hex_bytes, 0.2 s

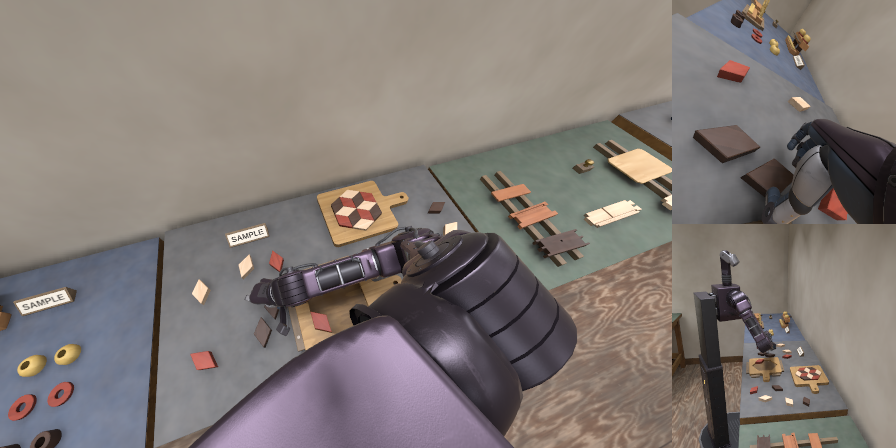R -184 669 166, 0 100 0, -97 0 22, 34, tips 13 7 93, 13 72 94, 5 36 62, -8 34 55, -18 33 50. Base. Head -40 57. Camera 703, 0 84 54, 100 0 0

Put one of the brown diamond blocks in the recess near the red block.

7E77D7894800800800ABC80184F7E78007BE7E7800800800800800800800800800800800800800800
